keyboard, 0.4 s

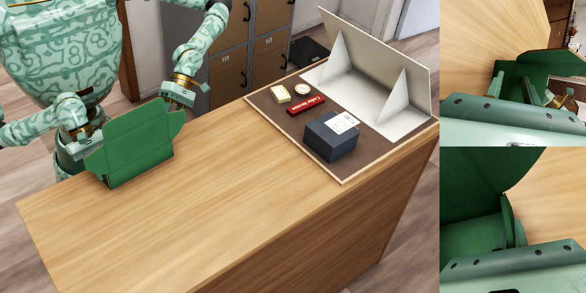R -338 1027 865, 37 81 -46, -80 2 -61, 10. L -153 963 1004, -27 62 -74, -55 -73 -41, 38. Base. Camera 1052, 0 72 69, 100 0 0

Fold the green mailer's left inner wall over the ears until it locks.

R> x2 L> a20 f14 s14 i5 q6 l20
